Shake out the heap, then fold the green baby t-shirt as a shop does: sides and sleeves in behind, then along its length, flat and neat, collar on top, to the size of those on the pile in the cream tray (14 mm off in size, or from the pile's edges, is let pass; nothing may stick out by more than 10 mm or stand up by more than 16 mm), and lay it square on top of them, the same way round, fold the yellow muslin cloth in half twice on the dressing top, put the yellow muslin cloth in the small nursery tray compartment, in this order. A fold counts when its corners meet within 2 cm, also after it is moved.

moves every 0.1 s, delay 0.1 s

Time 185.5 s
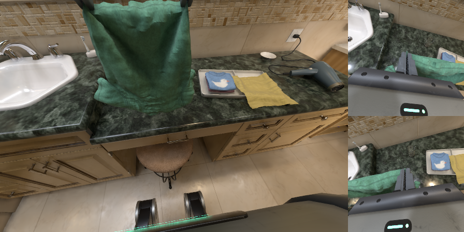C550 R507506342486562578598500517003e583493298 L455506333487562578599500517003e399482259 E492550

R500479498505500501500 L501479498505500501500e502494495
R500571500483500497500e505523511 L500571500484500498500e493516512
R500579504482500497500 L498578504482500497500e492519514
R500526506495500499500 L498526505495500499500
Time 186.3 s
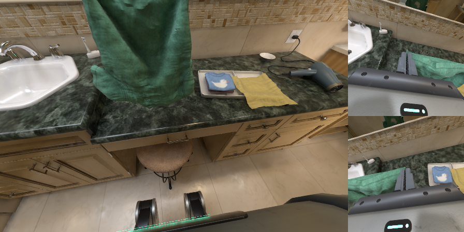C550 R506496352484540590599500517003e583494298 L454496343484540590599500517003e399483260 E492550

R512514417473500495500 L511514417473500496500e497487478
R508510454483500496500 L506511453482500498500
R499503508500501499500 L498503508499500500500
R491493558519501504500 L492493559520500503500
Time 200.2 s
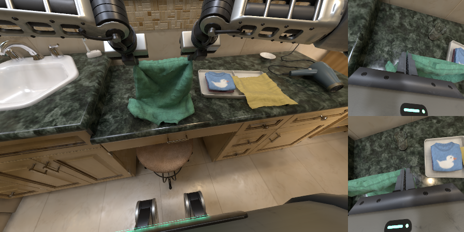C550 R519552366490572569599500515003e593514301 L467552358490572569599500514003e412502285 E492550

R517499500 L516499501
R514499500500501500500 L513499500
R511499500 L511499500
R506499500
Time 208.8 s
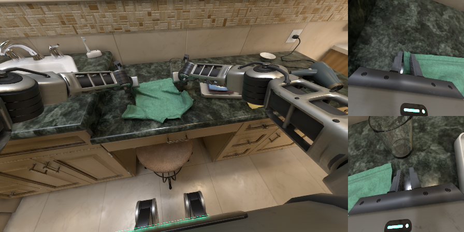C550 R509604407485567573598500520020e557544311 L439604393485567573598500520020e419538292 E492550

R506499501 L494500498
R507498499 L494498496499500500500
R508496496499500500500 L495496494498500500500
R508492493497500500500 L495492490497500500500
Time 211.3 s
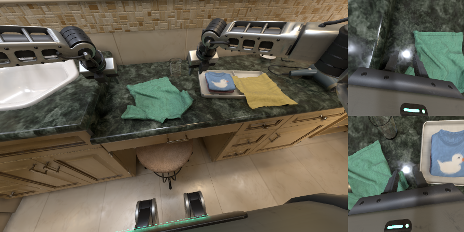C550 R526576380490587549598500521040e585522306 L433577361490587549598501520039e396514278 E492550

R500510495495496498500 L506509490493505500500
R499510494495496498500 L507511488492505500500
R499511494494496498500 L508512487491506500500
R499512494494495498500 L509513486491507501500
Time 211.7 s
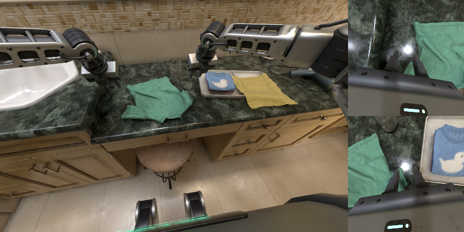C550 R525581378490590542597499526037e584524307 L436581356493591540599502513039e397515279 E492550

R499513493493494497500 L509514485490507500500
R500514493493494497496 L509515485490507500497
R499515493493495498500 L508514485490507499497
R500514493494495498500 L509514485490507499500
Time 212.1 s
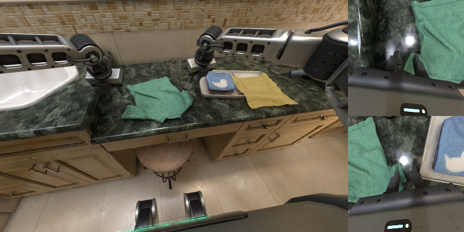C550 R525586375490594532594498534033e582526308 L439587350496596527600504502036e398517280 E492550

R499514493494495498500 L508514486491507499500
R499514494494495498500 L508514488492507499500
R499513495495496499500 L507513489493506499500
R499512496496497499497 L505512491494504499500
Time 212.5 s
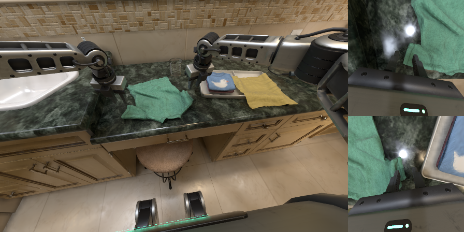C550 R525592372491597523591499541033e580528309 L443593344499599514600502491036e400520282 E492550

R499511497497498499500 L504511494496503499500
R498510498 L502510496497502499500
R499510499499499500500 L501509498
R499509499 L501509499
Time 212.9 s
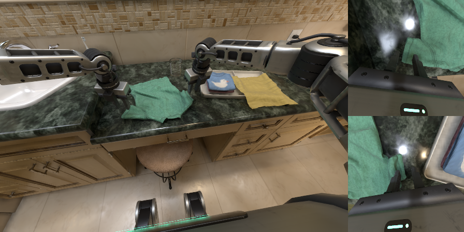C550 R524597371491598519590500543030e578531309 L444597342501600508599500487036e401523283 E492550

R498509500 L500510500
R497509500 L500509500
R497509500 L500509500
R498508500 L500508500
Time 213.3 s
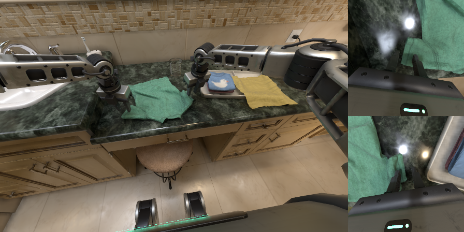C550 R523601371491598518590500544030e577533310 L444601342501600508599500487036e401525283 E492550

R498508500 L499508500
R498507499 L500507500
R498506499 L500507500
R499505500 L500505500
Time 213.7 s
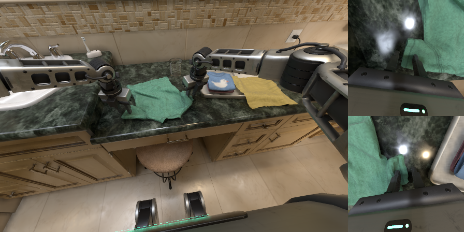C550 R522604371491598518590500544030e576534310 L444605342501600509599500487036e401526284 E492550

R499504500 L500504500
R499503500
hold
hold
hold
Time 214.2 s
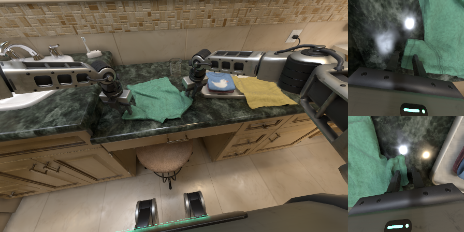C550 R522605371491598519590500544030e575535310 L444606342501600509599500487036e402527284 E492550

R500503500500500500494 L499502500500500501493
hold
hold
hold
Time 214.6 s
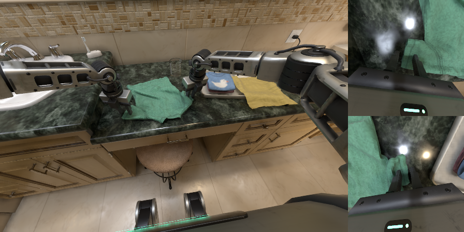C550 R522605371491598519590500544024e575535310 L444606342501600509599500487036e402527284 E492550

hold
hold
R501503500500500499494 L500502500500500500493
hold
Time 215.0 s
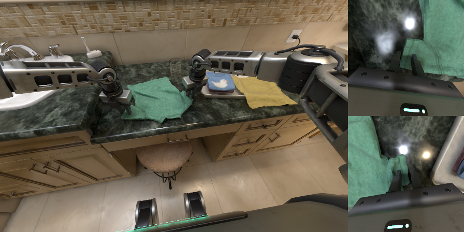C550 R522605371491598519590500544022e575535310 L444606342501600509599500487022e402527284 E492550

hold
hold
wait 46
R501503500500500500492 L499502500500500500490
L499502500500500500490
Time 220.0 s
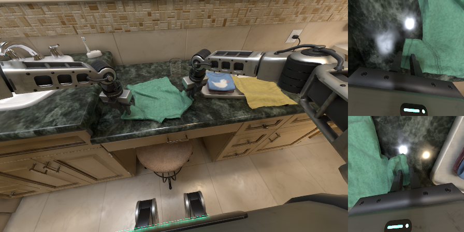C550 R522605371491598519590500544010e575535310 L444606342501600509599500487020e402527284 E492550

hold
hold
R501503500500500499497 L500502500499500501496
hold
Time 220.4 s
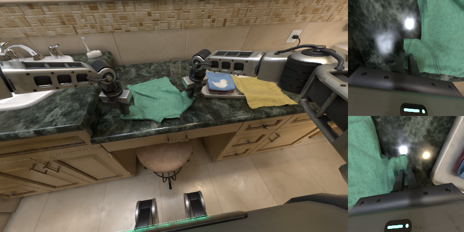C550 R522605371491598519590500544004e575535310 L444606342501600509599500487007e402527284 E492550

R501503500499500500504 L500502500500500500500
hold
R500503499500500500495 L499502500500500500495
hold
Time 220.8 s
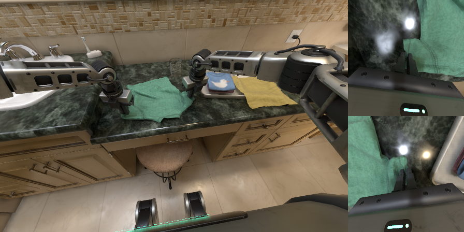C550 R522605371490598519590500544002e575535310 L444606342501600509599500487003e402527284 E492550

hold
R501503500
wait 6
R501501500 L499500500
R501499500 L499499499
R500498500 L500497500
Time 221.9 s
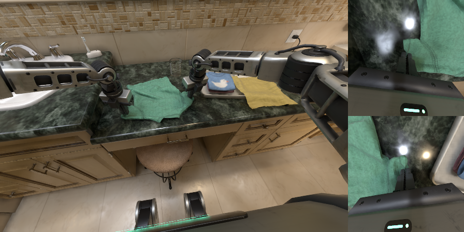C550 R522605371491598519590500544002e576535310 L444605342501600509599500487003e401527284 E492550

R500497500 L500496500
R500497499
R500499498500499499500 L499499499
R499500497499498499500 L498500497
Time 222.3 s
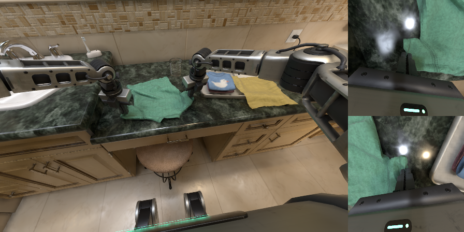C550 R522604370491598519590500544002e576534310 L444604342501600509599500487003e401526283 E492550

R499500495499498499500 L497500496500501500500
R499500494499497499500 L497500496
R499500493499496499500 L497500495499502500500
R498500492498496499500 L496500494
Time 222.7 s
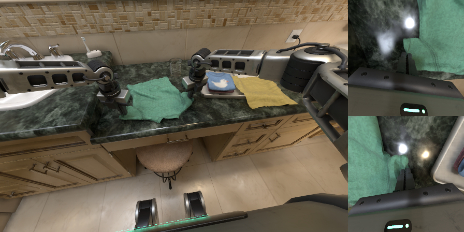C550 R521604368492598517587499549002e576534310 L443604340501600508599500485003e399526282 E492550

R498500491498496499500 L495500494500502500500
R498500490498495499500 L495500494e495496496
R498500490498495499500 L495500493499502501500
R498501490498495499500 L495500493
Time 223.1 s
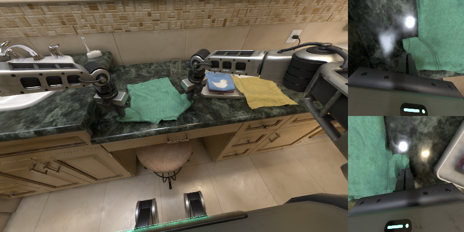C550 R521605364492599513584499554002e577534309 L441605337501600508599500483003e397525280 E492550

R498501490498495499500 L495501493500502500500
R498500490498495499500 L495500493500502500500
R498500491498495499500 L495500494
R498500492499496499500 L496500494499501500500
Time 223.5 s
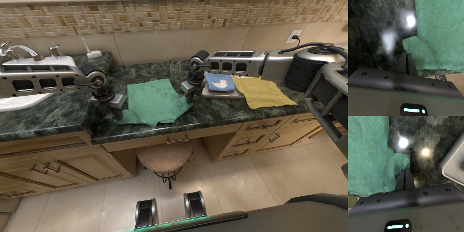C550 R520605360493599510580500560002e578533309 L439605334501600507598500481003e395525278 E492550

R498500493499496499500 L496500495499502500500
R499500494499497499500 L497500496
R499500495499498499500 L498500497500501500500
R500500498499499500500 L499500498
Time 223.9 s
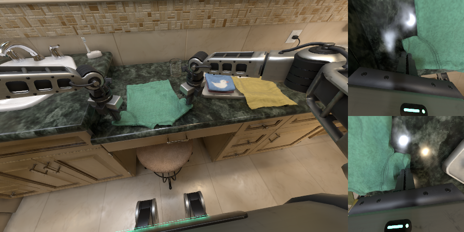C550 R519605357494599508577499564002e578533309 L437605332501600507598500479003e393525277 E492550

hold
hold
hold
R500498499
R501495499501502499500
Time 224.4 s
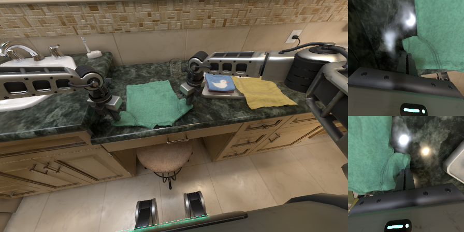C550 R519605357493599508577500564002e578533309 L437605332501600507598500479003e393525277 E492550

R501492500501503498500
R501492499501503498500
R501491499501503498500
R501490499501504499500
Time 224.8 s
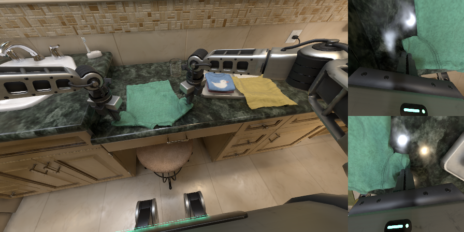C550 R519602356496599509579497561002e578531309 L437605332501600507598500479003e393525277 E492550

R499489499500505499500
R497488498500505498500
R494486498501505498500
R491485498501506498500
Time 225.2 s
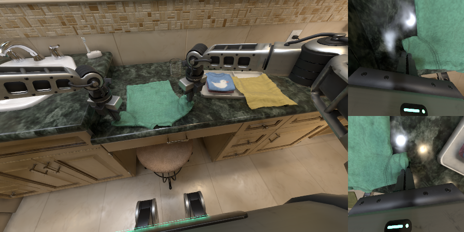C550 R519597356499599510583495555002e577528310 L437605332501600507598500479003e393525277 E492550

R489486497500507498500
R488487497501507499500
R488489497501507499500
R488491497501508498500
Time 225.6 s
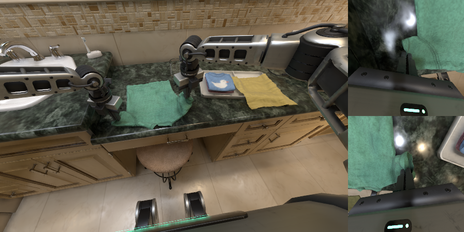C550 R514591355502599512588493546002e573525311 L437605332501600507598500479003e393525277 E492550

R486491497501509498500
R484492496501509498500
R482493495501509498500
R482494495502509498500e480492502
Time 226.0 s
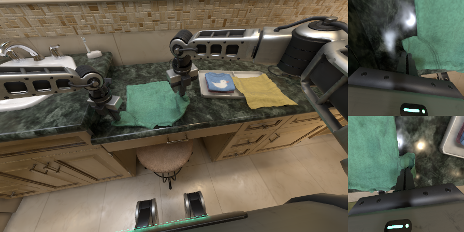C550 R508587353507599512593490534002e566523312 L437605332501600507598500479003e393525277 E492550

R482495496502509499500
R483497496502509499500
R483499496502509498500
R482502495502509498500
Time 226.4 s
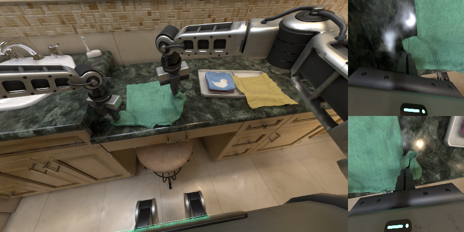C550 R500584351511598514597487521002e558520313 L437604332501600507598500479003e393524276 E492550

R482504495502508498500
R483506496502508499500
R483508496502508499500
R483509495502508499500
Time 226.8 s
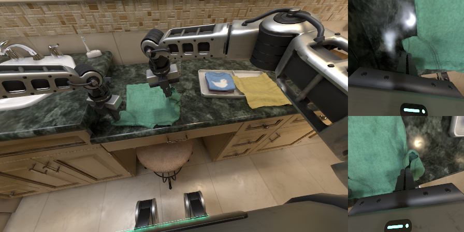C550 R493586349515598515598484508002e549522312 L437604332501600507598500479003e393524277 E492550

R484509495502507499500
R486508496501506500500
R488509497501505501500
R490511497501504501500
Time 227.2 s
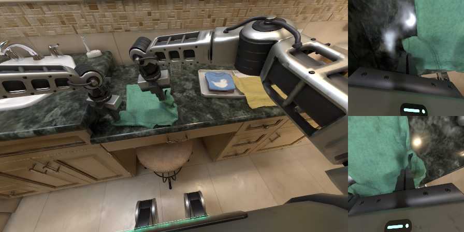C550 R486590348517597516599483498002e542524312 L437604332501600507598500479003e393524277 E492550

R490513497501504501500
R491513498501504500500
R492513498501504500500
R493513498500504501500
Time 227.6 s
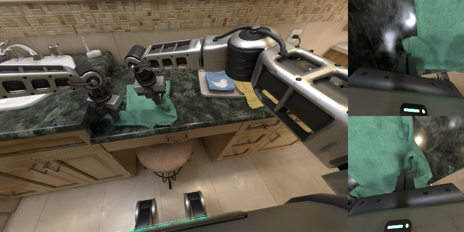C550 R482595347518597516598484492002e537527311 L437604332501600507598500479003e393524276 E492550

R494511498500503501500
R495509498
R497505499
hold
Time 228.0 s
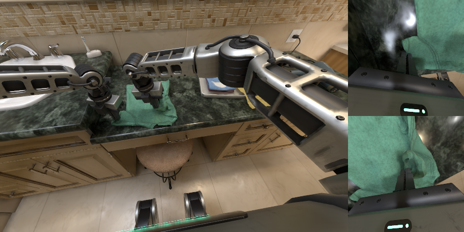C550 R480600346517597515598484489002e535530310 L437604332501600507598500479003e393524276 E492550

hold
hold
hold
R498501499499500503500
R496502499498500507500
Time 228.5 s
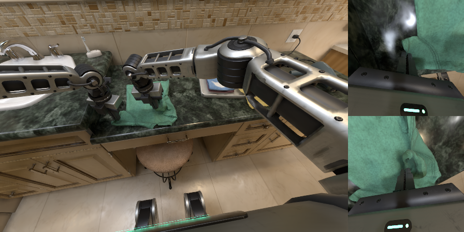C550 R480600346517597515598485489002e536530310 L437604332501600507598500479003e393524276 E492550

R496502499498500509500
R496502499497500510510
R496502498497500509506
R497502499498500507507
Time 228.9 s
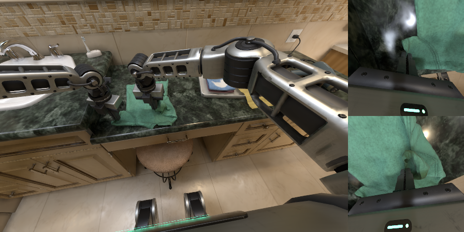C550 R478601345504599512599498489012e542532312 L437604332501600507598500479003e393524277 E492550

R498502499498500506500
R498502499498499506520
R498501500498499506500
R498501500499500506521
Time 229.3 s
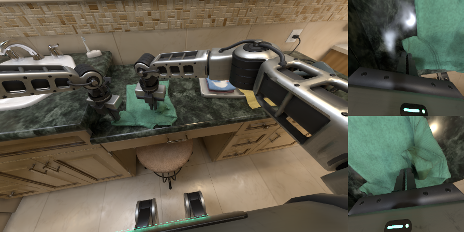C550 R477602345495599509599506490006e545533312 L437604332501600507598500479003e393524277 E492550

R496501499499500505500
R495500498499500504500
R494500498498500504500
R493500498498500505500
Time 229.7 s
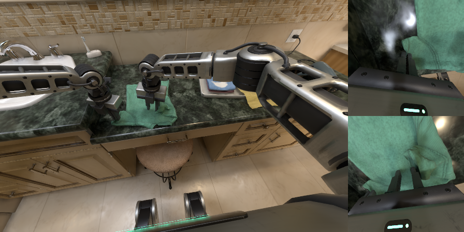C550 R475602344487599507599513490027e547534312 L437604332501600507598500479003e393524276 E492550

R492500498499500504500
R492500497499500503500
R493500498499500502500
R496499499500499502503
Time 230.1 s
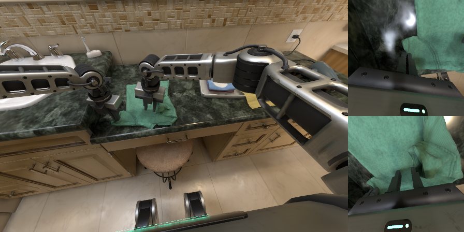C550 R472602343482598505598518489027e547536312 L437604332501600507598500479003e393524277 E492550

R498496500
R501492501502499500500
R502486502503498500500
R503481503504497500504
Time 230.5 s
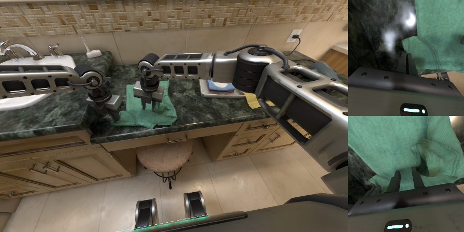C550 R471599343481598507598520491030e548534312 L437604332501600507598500479003e393524276 E492550

R504478505505497499500
R504478505505496499500
R504481505505496499500
R505486506506496499503
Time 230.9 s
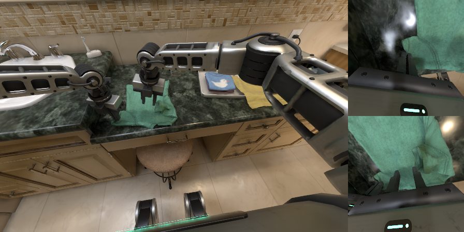C550 R473590345481597512598519498034e551528313 L437604332501600507598500479003e393524277 E492550

R506491509506496499500
R507495511506496499500
R509496514506497499500
R512496518507497499500
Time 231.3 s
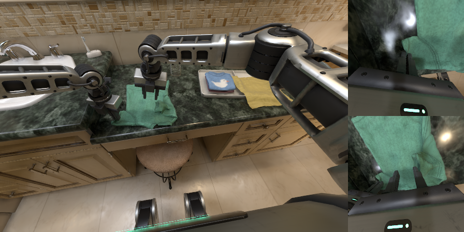C550 R476587349482596520598518505037e553526313 L437604332501600507598500479003e393524276 E492550

R514497522508496499500
R514498524509496499503
R516497527509496498500
R516497528509496498500
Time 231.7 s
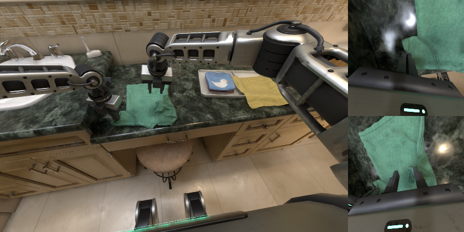C550 R482585359482593531598515513040e557525313 L437604332501600507598500479003e393524276 E492550

R517497530509496498500
R518498530509496498500
R518498530508496498500
R517498530508497498500
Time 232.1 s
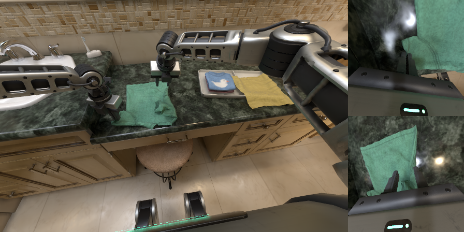C550 R489584372482589541597510520040e561525313 L437604332501600507598500479003e393524277 E492550

R516497528508497498500
R515498526508497498500
R514498524507498498500
R513499522506498498500
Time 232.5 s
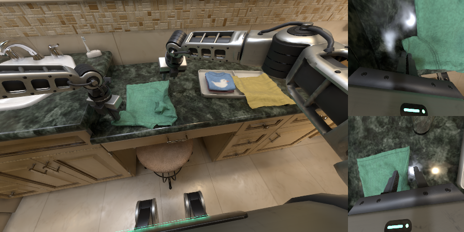C550 R496583384483585551597504526040e562526313 L437604332501600507598500479003e393524277 E492550

R510498518506498498500
R508499514505498499500
R505499508
hold
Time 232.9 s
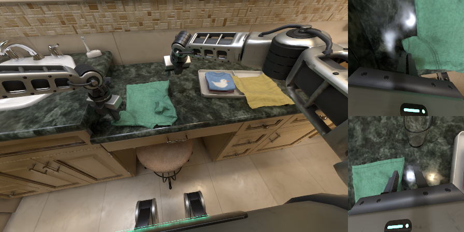C550 R500583391483581556596500528040e563527313 L437604332501600507598500479003e393524277 E492550

hold
hold
R497502503501501500500
R495505506502501500500
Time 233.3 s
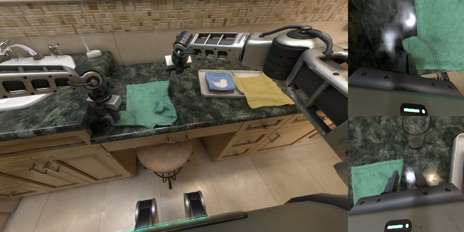C550 R500583391483581557596500528040e562527313 L437604332501600507598500479003e393524277 E492550

R494508508502501500500
R493509509503501501496
R492510510504501501500
R491510511504502501500
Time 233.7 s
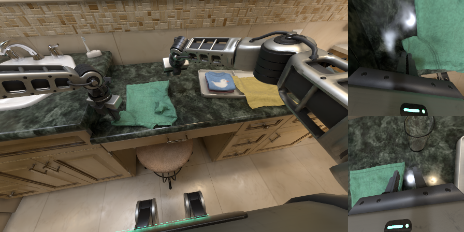C550 R497587395484578560596500527036e557531313 L437604332501600507598500479003e393524276 E492550

R492511511503502501500
R492512510503501501497
R493511509503501501500
R494511508503501501500
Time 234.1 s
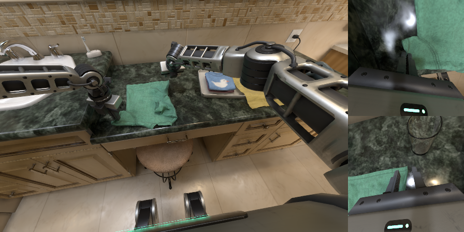C550 R493591400484575564597500524033e550535312 L437604332501600507598500479003e393524276 E492550

R496510506503501500500
R497510504
R499509502
R500510500
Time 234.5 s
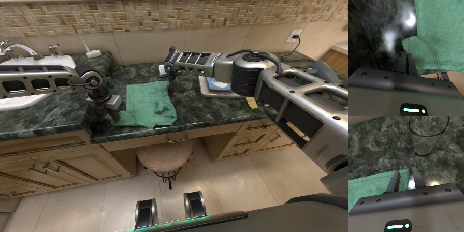C550 R492596401484573566597499524033e546538312 L437604332501600507598500479003e393524277 E492550

R501511500
R500511500
R500510500
R500510500
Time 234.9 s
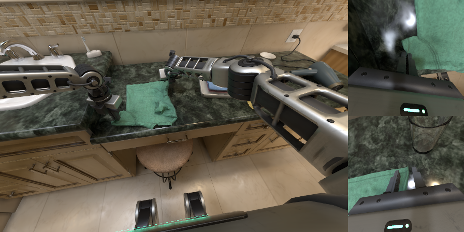C550 R492600401485573566597499523033e545541311 L437604332501600507598500479003e393524277 E492550

R500509500500500501500
R499507500
R500505500
R500503500
